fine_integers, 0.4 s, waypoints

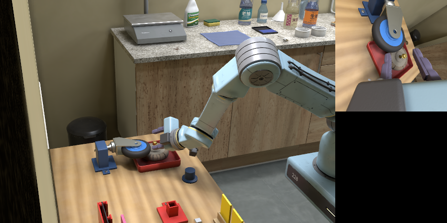R 575 -275 93, 54 -66 -52, -21 -71 67, 44. Base. Camera 904 829 795, -28 -85 -45, -95 31 2
57464,-27536,9337,22284,366,7756,4350,0,0,0

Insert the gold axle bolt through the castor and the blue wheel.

57091,-29628,11163,24734,-9014,8729,4351,-4,-1,0
